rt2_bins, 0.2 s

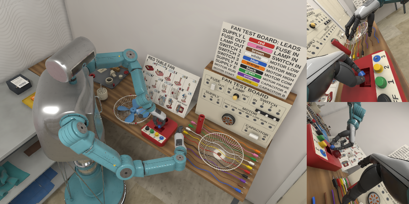R 594 -94 92, 40 59 -70, 1 76 65, 96, tips 15 -12 123, 21 106 124, 4 106 125. L 490 41 68, 0 0 -100, -95 30 0, 4, tips 15 -33 125, 16 -59 126, 7 -45 62. Base. Camera 265 -932 1281, 13 69 -71, 99 -16 2

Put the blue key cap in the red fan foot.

0 128 128 128 128 128 128 0 128 128 128 128 128 128 128 128 128 122 126 134 121 142 135 255 128 128 128 128 128 128 128 128 128 128 128 128
